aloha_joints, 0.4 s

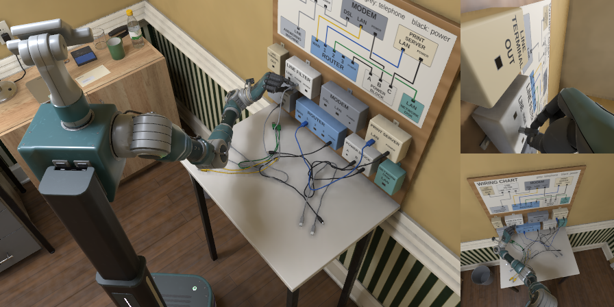R joints 29 17 -1 54 -109 -95 93, 522 -526 259, -21 -98 -4, 0 -4 100, 0, tips 14 35 125, 16 55 126, 7 45 63, -10 43 56, -22 42 51. Torso joints 864. Base. Camera -626 -485 1248, 64 11 -76, 8 -99 -8
[0.504, 0.305, -0.011, 0.946, -1.905, -1.658, 1.629, 0.00, 0.014, 0.035, 0.125, 0.016, 0.055, 0.126, 0.007, 0.045, 0.063, -0.010, 0.043, 0.056, -0.022, 0.042, 0.051, 0.864, 0.000, 0.000, 0.000]

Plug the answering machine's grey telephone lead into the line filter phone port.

[0.515, 0.308, -0.011, 0.925, -1.903, -1.657, 1.639, 0.00, 0.016, 0.049, 0.120, 0.018, 0.041, 0.121, 0.007, 0.045, 0.063, -0.010, 0.043, 0.056, -0.021, 0.041, 0.051, 0.864, 0.000, 0.000, 0.000]
